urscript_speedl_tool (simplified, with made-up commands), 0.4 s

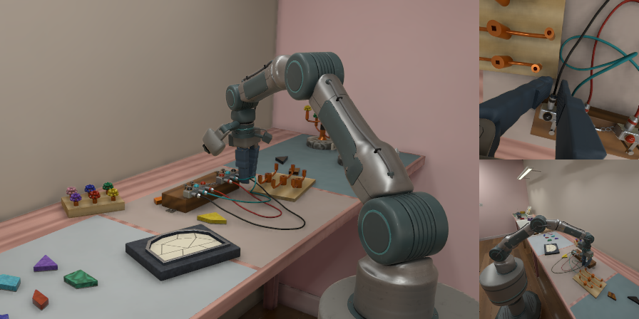R 34 556 1629, 7 100 2, -57 5 -82, 13. Base. Camera 604, 1 29 96, 100 -3 0

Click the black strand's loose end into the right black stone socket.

speedl(in_tool([0.001, 0.000, -0.013, 0.00, 0.00, 0.00]), a=5)
rq_move(218)
set_base([-0.001, 0.000, -0.002])
